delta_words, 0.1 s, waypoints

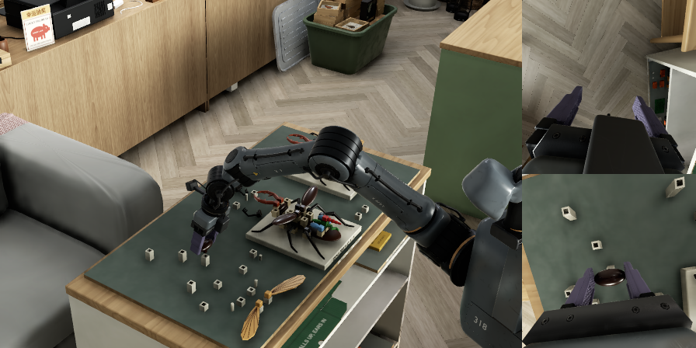R -127 1189 1536, -24 96 12, 55 3 83, 52. L 196 1404 930, 0 100 0, -55 0 84, 94. Base. Camera 2110, 1 54 84, 100 -2 0

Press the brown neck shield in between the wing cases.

R right 80 up 30 away 60 close 8 L right 1 B501500500
